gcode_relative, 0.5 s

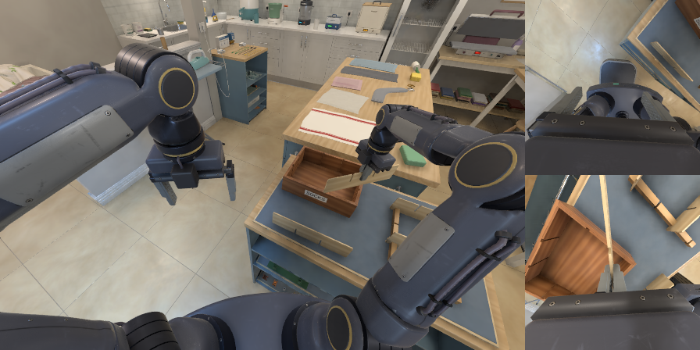R 468 -398 179, -1 0 -100, -99 -16 1, 3. L 295 91 355, 0 0 -100, 0 -100 0, 110. Base. Camera 51 -9 666, 68 -6 -73, -9 -100 0

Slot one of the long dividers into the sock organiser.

T1 G91 G1 X69.2 Y76.8 Z-7.1 A-0.3 B0.0 C-36.9 S0.0
T2 G91 G1 X0.1 Y0.5 Z-0.1
